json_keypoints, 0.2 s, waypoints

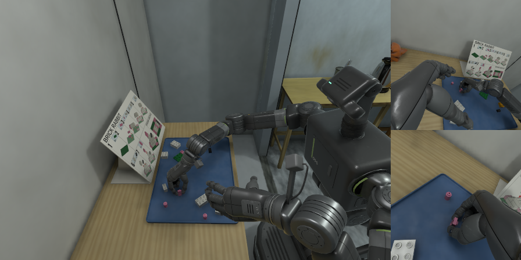R 664 -44 27, -4 27 -96, 99 14 0, 4, tips 15 32 124, 16 59 125, 6 44 74, -10 40 66, -21 39 59. L 501 167 336, 0 -84 -54, -100 -3 4, 96, tips 15 12 123, 21 -106 124, 4 -106 125, -13 -107 122, -28 -104 102. Camera 597 504 789, -3 -78 -62, -99 8 -6
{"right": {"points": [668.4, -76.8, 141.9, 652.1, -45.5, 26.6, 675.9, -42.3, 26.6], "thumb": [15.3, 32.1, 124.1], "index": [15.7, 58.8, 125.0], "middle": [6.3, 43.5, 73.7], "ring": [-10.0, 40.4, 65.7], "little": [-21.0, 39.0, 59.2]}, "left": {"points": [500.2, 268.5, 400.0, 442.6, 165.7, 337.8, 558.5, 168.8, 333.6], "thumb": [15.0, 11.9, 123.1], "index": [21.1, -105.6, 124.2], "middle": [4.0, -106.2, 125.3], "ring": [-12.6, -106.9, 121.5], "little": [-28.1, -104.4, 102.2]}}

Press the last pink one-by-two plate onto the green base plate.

{"right": {"points": [666.4, -75.2, 150.9, 653.2, -48.5, 34.2, 673.0, -45.8, 34.3], "thumb": [16.3, 46.1, 120.1], "index": [17.7, 45.7, 121.0], "middle": [6.4, 43.6, 69.1], "ring": [-10.0, 40.4, 61.1], "little": [-20.2, 39.4, 54.9]}, "left": {"points": [500.3, 269.1, 400.0, 442.8, 166.3, 337.6, 558.7, 169.4, 333.5]}}
